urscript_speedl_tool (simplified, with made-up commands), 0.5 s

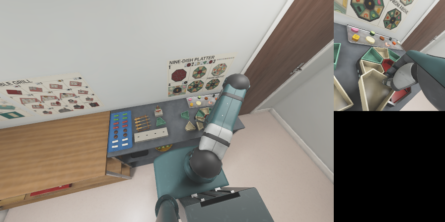R 334 883 480, -7 99 15, 62 -8 78, 0, tips 14 40 124, 19 51 125, 5 53 125. Base. Camera 985, 0 83 56, 100 0 0

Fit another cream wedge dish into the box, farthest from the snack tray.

speedl(in_tool([-0.169, 0.139, 0.000, -0.06, 0.03, 0.45]), a=5)
rq_move(255)
set_thumb([0.000, 0.000, 0.000])
set_index([0.000, 0.000, 0.000])
set_middle([0.000, 0.000, 0.000])
set_base([0.000, 0.000, 0.000])
